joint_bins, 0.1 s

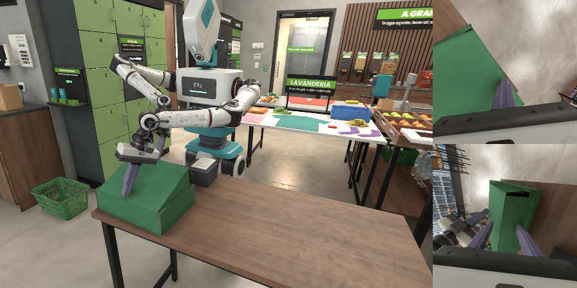R joints 111 17 -121 119 42 -57 27, 504 16 160, 67 28 -69, -71 -4 -70, 66. L joints 80 12 -78 52 73 -70 -73, 682 64 110, 32 -20 -93, 87 -33 37, 0. Torso joints 407. Base. Camera 1123 663 558, -81 -46 -36, -50 87 2

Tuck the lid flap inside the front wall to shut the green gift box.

127 128 128 127 128 129 127 131 128 128 128 128 128 128 128 0 128 128 128 128
